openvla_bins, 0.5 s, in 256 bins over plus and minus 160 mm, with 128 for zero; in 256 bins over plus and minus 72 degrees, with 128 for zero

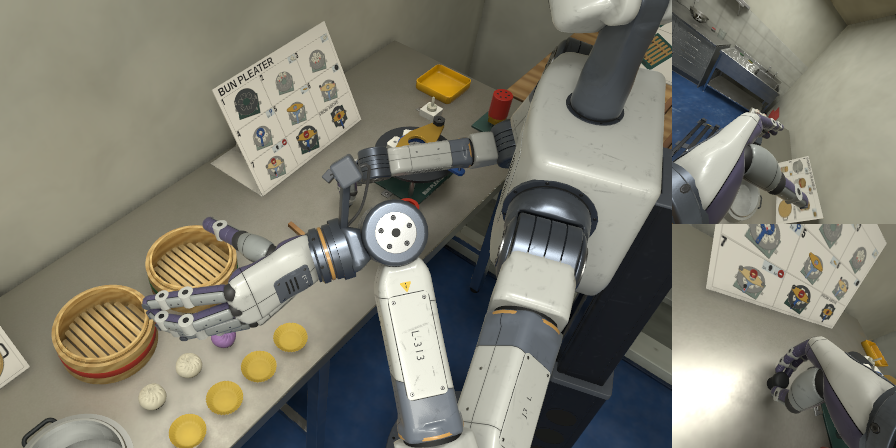R 30 -73 1673, -4 67 74, -32 -71 63, 19, tips 16 29 124, 24 63 125, 6 63 126, -9 40 59, -21 40 54. L -160 43 701, -91 -15 38, 37 -70 61, 96, tips 15 12 123, 21 -106 124, 4 -106 125, -13 -107 122, -28 -104 102. Base. Camera 1220, 4 -67 -74

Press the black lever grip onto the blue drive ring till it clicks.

135 91 88 129 117 116 11 129 130 126 128 126 127 128 126 127 128 128 127 127 129 126 128 128 128 128 128 128 255 128 128 128 128 128 128 128 128 128 128 128 128 128 128 128 128 128 128
